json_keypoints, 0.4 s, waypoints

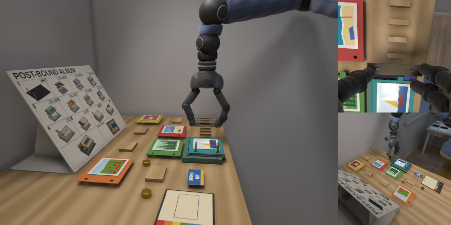R 610 -385 76, 0 -1 -100, -94 -35 0, 68, tips 0 -46 176, 15 51 178, -15 38 174. Base. Camera 347 365 295, 46 -85 -23, -88 -48 -1
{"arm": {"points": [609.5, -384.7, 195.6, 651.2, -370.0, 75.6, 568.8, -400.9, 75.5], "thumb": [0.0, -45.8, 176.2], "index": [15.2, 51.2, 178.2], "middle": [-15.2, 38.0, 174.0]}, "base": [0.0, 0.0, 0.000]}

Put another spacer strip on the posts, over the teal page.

{"arm": {"points": [564.9, -273.4, 201.4, 598.8, -260.3, 81.3, 530.4, -285.9, 81.4], "thumb": [0.0, -39.6, 175.4], "index": [15.2, 44.0, 177.9], "middle": [-15.2, 37.8, 173.5]}}
